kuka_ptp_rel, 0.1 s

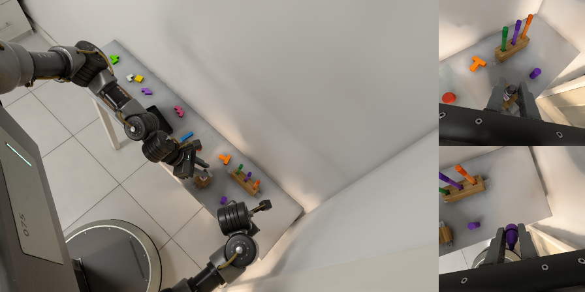R joints 23 2 -13 87 -65 -86 -116, 558 -132 146, 35 2 -94, 23 -97 7, 21. L joints 39 31 -86 98 -1 -47 66, 522 82 116, 62 -35 -71, -50 -87 0, 22. Torso joints 925. Base. Camera 290 -240 1129, 28 34 -90, 89 -43 12

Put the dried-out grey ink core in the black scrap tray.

R: GRIP(0.1)
L: PTP_REL {A1 0.04, A2 0.01, A3 0.06, A4 -0.02, A5 -0.11, A6 0.03, A7 0.06}
L: GRIP(0.0)
